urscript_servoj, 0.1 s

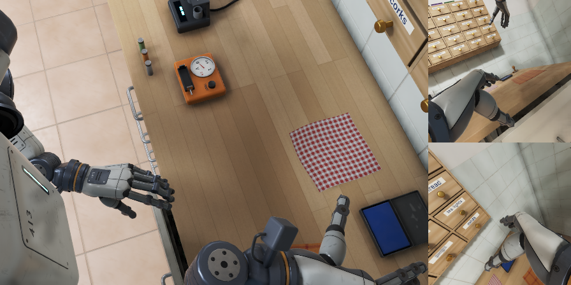R joints 131 56 -124 135 -146 80 0, 506 -180 406, 83 41 -37, 43 -90 -4, 96, tips 15 -12 123, 21 106 124, 4 106 125, -13 107 122, -28 104 102. L joints -36 49 -48 121 63 38 -43, 226 54 68, 56 -46 -69, -68 22 -70, 96, tips 15 10 124, 21 -106 124, 3 -105 125, -13 -103 123, -28 -97 106. Torso joints 685. Camera 268 -234 981, 13 39 -91, 95 -32 0
servoj([2.2929, 0.9794, -2.1688, 2.3619, -2.5534, 1.3887, -0.0026]) # right
rq_move(0) # right
set_thumb([0.015, -0.012, 0.123]) # right
set_index([0.021, 0.106, 0.124]) # right
set_middle([0.004, 0.106, 0.125]) # right
set_ring([-0.013, 0.107, 0.122]) # right
set_little([-0.028, 0.104, 0.102]) # right
servoj([-0.6362, 0.8568, -0.8305, 2.1053, 1.1041, 0.6636, -0.7534]) # left
rq_move(0) # left
set_thumb([0.015, 0.010, 0.124]) # left
set_index([0.021, -0.106, 0.124]) # left
set_middle([0.003, -0.105, 0.125]) # left
set_ring([-0.013, -0.103, 0.123]) # left
set_little([-0.028, -0.097, 0.106]) # left
set_torso([0.685])

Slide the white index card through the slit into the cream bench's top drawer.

servoj([-0.6422, 0.9895, -0.7856, 2.1403, 1.0703, 0.6798, -0.7469]) # left
set_thumb([0.015, 0.012, 0.123]) # left
set_middle([0.004, -0.106, 0.125]) # left
set_ring([-0.013, -0.107, 0.121]) # left
set_little([-0.028, -0.103, 0.103]) # left
